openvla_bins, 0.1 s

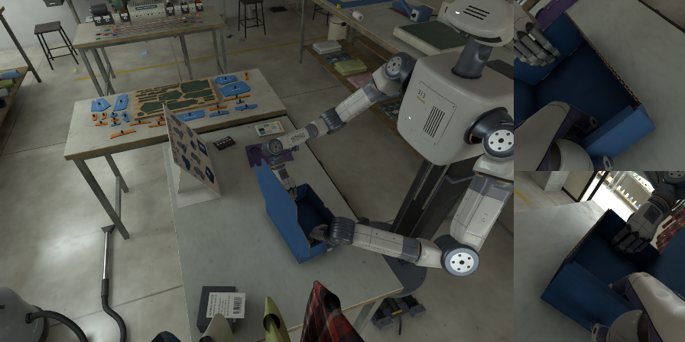R 135 108 1277, 8 77 63, 43 55 -72, 3, tips 17 49 118, 21 66 125, 4 67 124, -13 67 121, -27 69 109. L 253 284 1111, 10 81 58, 40 50 -77, 3, tips 18 -37 124, 24 -55 124, 5 -56 124, -12 -55 121, -27 -54 109. Base. Camera 1799, -4 -70 -71

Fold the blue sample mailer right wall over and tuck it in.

128 130 129 139 123 130 0 128 128 128 128 128 128 128 128 128 128 128 128 128 128 128 128 128 128 128 128 128 0 128 128 128 128 128 128 128 128 128 128 128 128 128 128 128 128 128 128
